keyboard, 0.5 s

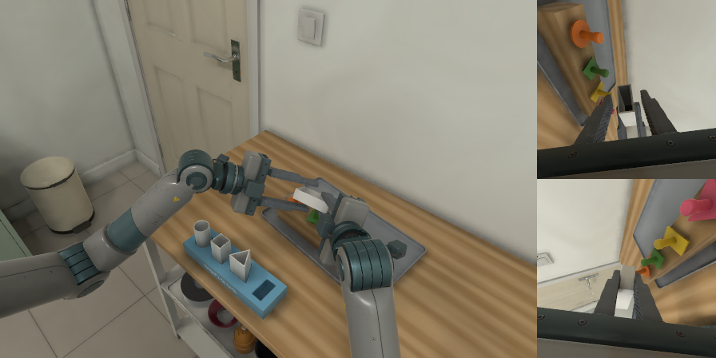R 131 541 552, -7 40 91, -29 87 -40, 24. L 95 540 578, 92 37 13, 29 -87 41, 51. Camera 719, 1 65 76, 100 -1 0

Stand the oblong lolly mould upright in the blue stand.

R> d1 x9 L> x37
